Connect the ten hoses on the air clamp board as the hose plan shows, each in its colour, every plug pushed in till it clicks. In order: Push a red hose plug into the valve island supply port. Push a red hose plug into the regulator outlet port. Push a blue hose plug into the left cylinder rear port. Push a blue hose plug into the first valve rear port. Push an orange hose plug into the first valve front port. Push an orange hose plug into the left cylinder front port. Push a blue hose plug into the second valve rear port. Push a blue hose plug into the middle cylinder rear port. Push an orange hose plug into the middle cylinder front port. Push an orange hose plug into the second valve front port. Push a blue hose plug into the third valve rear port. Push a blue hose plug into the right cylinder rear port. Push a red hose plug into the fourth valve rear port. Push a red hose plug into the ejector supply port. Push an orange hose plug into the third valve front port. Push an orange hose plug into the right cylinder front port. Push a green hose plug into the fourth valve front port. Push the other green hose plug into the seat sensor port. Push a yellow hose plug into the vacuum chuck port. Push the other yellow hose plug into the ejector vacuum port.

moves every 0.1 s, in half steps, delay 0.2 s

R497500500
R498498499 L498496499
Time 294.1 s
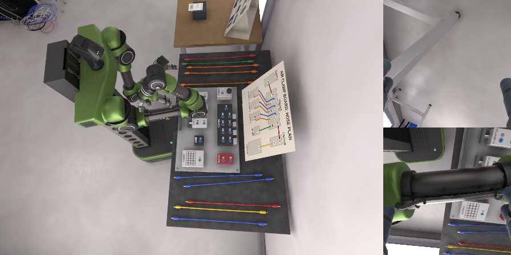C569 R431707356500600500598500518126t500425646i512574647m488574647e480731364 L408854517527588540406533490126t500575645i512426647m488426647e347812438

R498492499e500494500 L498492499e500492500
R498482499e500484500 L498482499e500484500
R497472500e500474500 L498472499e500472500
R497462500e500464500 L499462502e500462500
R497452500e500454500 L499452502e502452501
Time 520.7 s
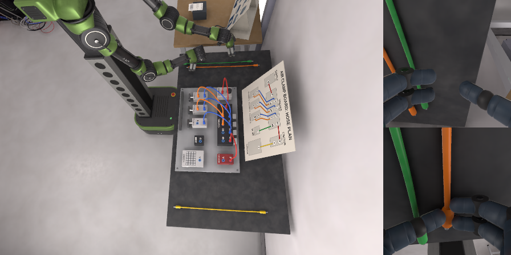C569 R464797477466594493505495400004t500490627i512511630m488512631e405731428 L543788496533594490516505599024t500522630i512480631m488480631e440716509

R466474502t500507496i500494497
R429472504500498500500
R397478507500496500500 L495496496
R371488507 L486496482
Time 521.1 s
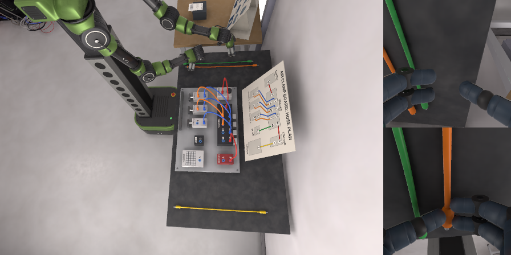C569 R460794477467594493505495400004t500490627i512511630m488512631e401733427 L543788496533594490516505599024t500522630i512480631m488480631e440716509

R361492507502496501500 L476498462
R358494508502496501500t500508495i500493496 L463498434
R361494507t500507497 L454498412
R372494506499496502500t500508496 L450498407
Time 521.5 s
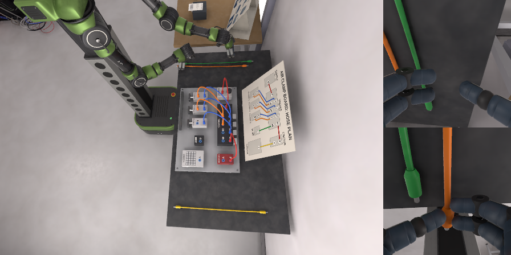C569 R437792479467594493508495400004t500490627i512511630m488512631e385736420 L539788489533594490516505599024t500522630i512480631m488480631e439717507

R388494505t500509495i500492496m500489494 L453498414
R412496503t500510494i500491495m500488493 L463498434
R435496503502498501500t500507496i500493496m500491494 L472498451
R460498502i500493497m500491495 L482500471
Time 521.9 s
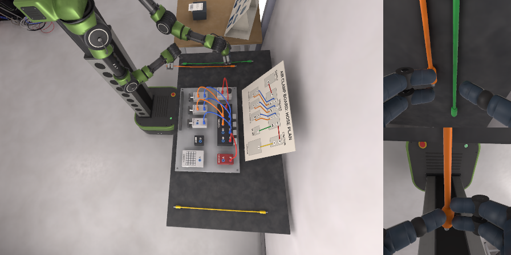C569 R419792479467594491509494401004t500490627i512511630m488512632e374736412 L533788476533594490516505599024t500522630i512480631m488480631e435718502

L489500484499500502500
hold
hold
L499498502
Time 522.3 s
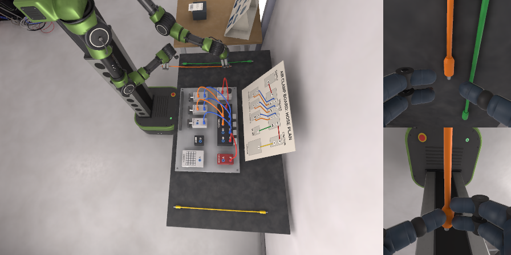C569 R416791479467594492510495401004t500490627i512511631m488512632e372736410 L531788473533594490516505599024t500522630i512480631m488480631e434718501

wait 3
L499498502
hold
hold
L499502502
L496510502
L496518502
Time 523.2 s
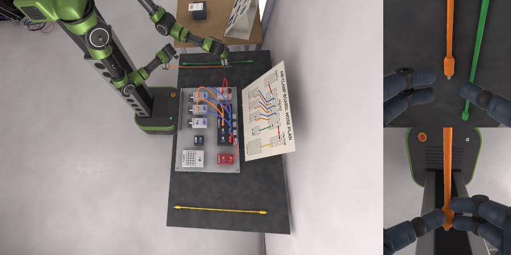C569 R416791480466594492510495401004t500490627i512511631m488512632e372736410 L531788474533594489516506599024t500522630i512480631m488480631e434718501

L494526501501502498500
L494530501
L494530501
L497526500
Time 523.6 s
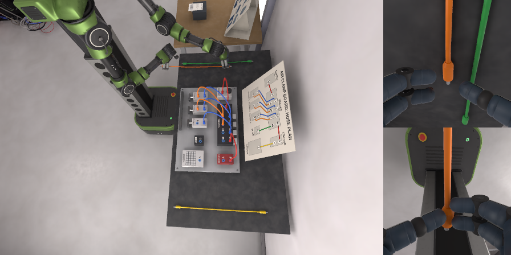C569 R416791480466594492510495401004t500490627i512511631m488512632e372736410 L531792474533594490517505598024t500522630i512480631m488480631e435718500

L497522500
L499518502
L499512502
hold
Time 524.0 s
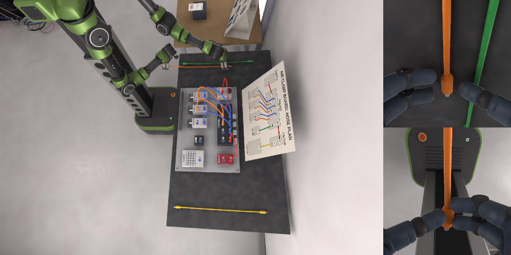C569 R416791480466594492510495401004t500490627i512511631m488512632e372736410 L531796474533594490517505598024t500522630i512480631m488480631e436717500

hold
hold
Lt500494499i500505500m500505500
hold
Lt500495500i500505500m500505500
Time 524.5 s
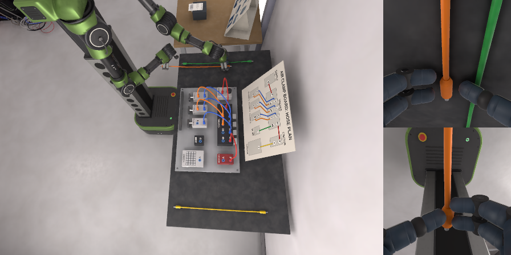C569 R416791480466594492510495401004t500490627i512511631m488512632e372736410 L531796474533594490517505598022t500520630i512481630m488481631e436716500

Lt500495500i500505500m500505500
Lt500495500i500505500m500505500
Lt500495500i500504500m500505500
Lt500497500i500500501m500505500
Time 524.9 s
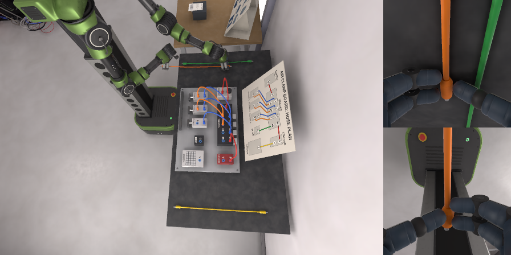C569 R416791480466594492510495401004t500490627i512511631m488512632e372736410 L531797474533594490517505598008t500513630i512488630m488488631e436716500

Lt500497498i500502499m500503498
Lt500491494i500506497m500507496
Lt500487491i500510495m500511493
Lt500487491i500511495
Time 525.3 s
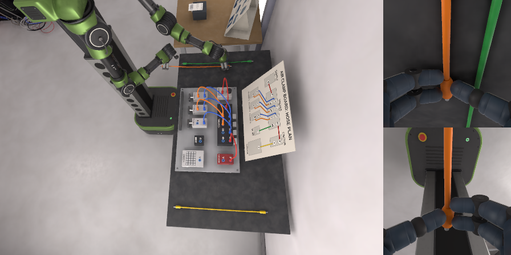C569 R416791480466594492510495401004t500490627i512511631m488512632e372736410 L531797474533594490517505598006t500511629i512488630m488488631e436716500

hold
hold
Lt500491495i500510495m500510494
Lt500493496i500508496m500509495
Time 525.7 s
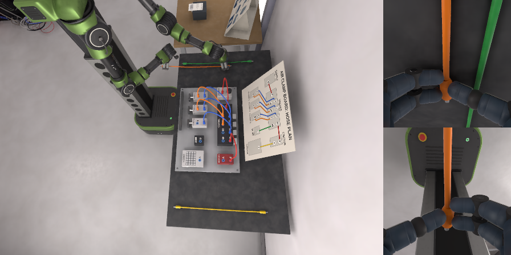C569 R416791480466594492510495401004t500490627i512511631m488512632e372736410 L531796474533594490517505598004t500509627i512488630m488488632e436716500

hold
Lt500492496
Lm500510494
R497498500
R496494495500500497500 L499492502496498499500t500491495i500509496
R495490486498498493500 L498484503492494501500
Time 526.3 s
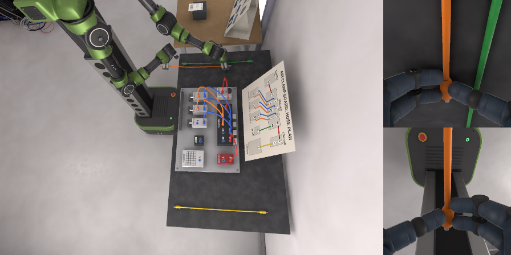C569 R416791480466594492510495401004t500490627i512511631m488512632e372736410 L531796474533594490517505598004t500510627i512488630m488488632e436716500

R495492474497496488500 L496476505482486504500i500509495
R493496460496496482500 L494472508474478505500t500492496i500508496m500509495
R492500444497494475500 L490468510462470506500t500493496
R493502430497492468500 L487464507454464508500
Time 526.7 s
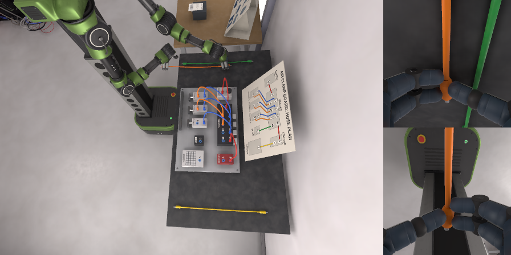C569 R416790476472595490511493401004t500490627i512511631m488512632e369735407 L530794474532593484511513599004t500509627i512488631m488488632e435718502

R497500422496490462500 L485456506446460509500
R496496419496488459500 L484452505441458508500
R501490420494488458500 L484446505438458508500t500491495i500509495m500510494
R504484422494486458500t500508496i500493496 L482440504438458508500t500490494
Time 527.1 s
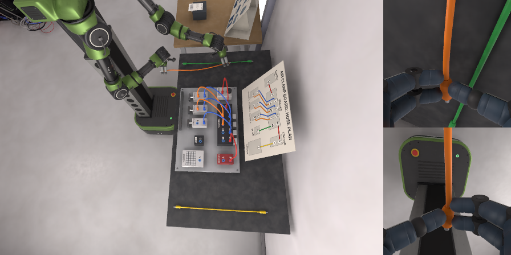C569 R416791466487599489514490401004t500490627i512511631m488512632e358732398 L529789475534589469493535593004t500510627i512488631m488488632e431722508

R509478426494486458500t500507497 L479434504436460509500t500489493i500511494m500512493
R511472430496484456500t500508496 L475428503436462509500t500490495i500510495m500510494
R514464435494484455500t500507496 L474420505436462509500t500490494m500511493
R518458441494484455500t500508496m500490494 L470412507436462509500t500489493i500511494m500512493
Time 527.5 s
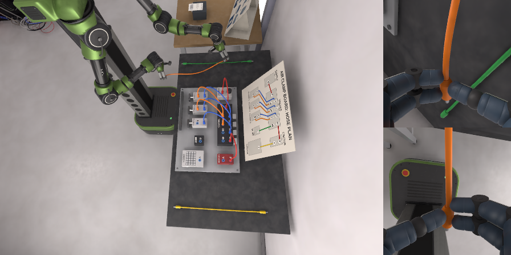C569 R417788454511598486518485403004t500490627i512511631m488512632e346726389 L526779475540577449471563572004t500509627i512488631m488488632e425726515

R521452446494484452500t500509495i500491495m500489494 L463406509436462509500
R525446451495484454500t500510494m500488493 L456402514436462509500
R527440458495484454500t500511493i500490494 L449400517436462509500
R531436466496484452500t500510494i500491495m500489493 L443398519436462511500
